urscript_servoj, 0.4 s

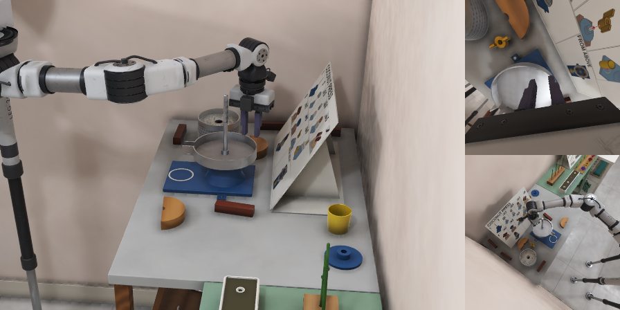R joints 5 96 -93 67 -83 89 -26, 802 305 143, 0 0 -100, 100 -5 0, 24. Torso joints 649. Base. Camera 1325 -1296 961, -30 83 -47, 94 35 2
servoj([0.0866, 1.6762, -1.6260, 1.1693, -1.4548, 1.5574, -0.4459])
rq_move(199)
set_torso([0.649])
set_base([0.000, 0.000, 0.0000])

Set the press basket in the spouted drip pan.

servoj([-0.0467, 1.6864, -1.6384, 1.1989, -1.4399, 1.5389, 0.1200])
